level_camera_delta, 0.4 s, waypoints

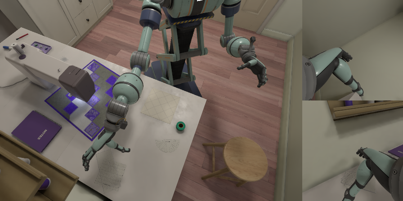R -166 647 66, 25 73 -64, -92 -3 -40, 96, tips 15 -37 106, 21 130 107, 4 130 108, -12 130 105. L 469 579 440, -70 -13 -70, -71 2 70, 96, tips 15 12 123, 21 -106 124, 4 -106 125, -13 -107 122. Camera 794, 0 89 46, 100 0 0

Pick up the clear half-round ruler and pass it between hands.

R603537567533463526500t499501500i500500500m500500500r500500500 L500500500500500500500
